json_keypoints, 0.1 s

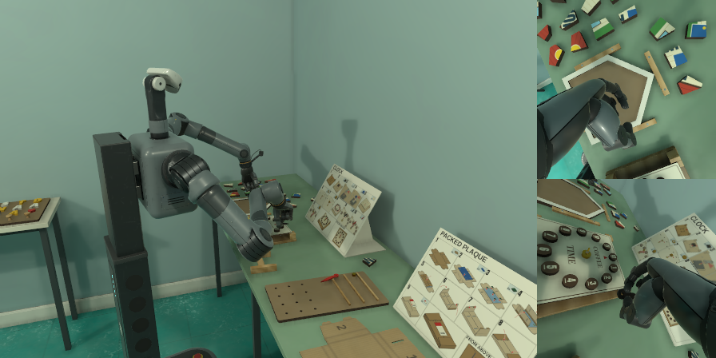R 512 -38 94, 1 -1 -100, 83 56 0, 0, tips 16 35 107, 25 55 108, 6 45 64, -13 42 57. L 601 355 108, 8 -70 -71, -8 -71 70, 14, tips 17 -25 107, 26 -68 109, 6 -44 74, -13 -40 67. Base. Camera -291 -1381 830, 46 83 -32, 87 -49 -2
{"right": {"points": [511.1, -36.9, 214.1, 504.1, -43.8, 94.1, 520.7, -32.7, 94.1], "thumb": [16.3, 34.6, 106.8], "index": [24.7, 54.8, 108.2], "middle": [5.6, 44.9, 63.7], "ring": [-13.5, 42.1, 57.2]}, "left": {"points": [591.6, 439.1, 192.5, 599.5, 342.4, 119.7, 602.4, 366.9, 95.7], "thumb": [17.0, -25.0, 107.3], "index": [25.9, -67.7, 108.5], "middle": [5.6, -44.1, 74.4], "ring": [-13.1, -40.2, 66.7]}, "base": [0.0, 0.0, 0.000]}

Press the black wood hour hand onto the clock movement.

{"right": {"points": [512.4, 26.1, 213.9, 506.3, 19.2, 93.8, 520.9, 33.6, 94.0], "thumb": [18.4, 42.3, 103.6], "index": [23.7, 47.3, 104.0], "middle": [5.6, 44.9, 63.6], "ring": [-13.5, 43.1, 56.2]}, "left": {"points": [591.7, 439.3, 192.2, 599.6, 342.7, 119.5, 602.4, 366.8, 95.7], "thumb": [16.9, -25.0, 107.3], "index": [25.6, -67.0, 108.5], "middle": [5.6, -44.2, 74.0], "ring": [-13.1, -40.2, 66.9]}, "base": [0.0, -0.2, 0.000]}
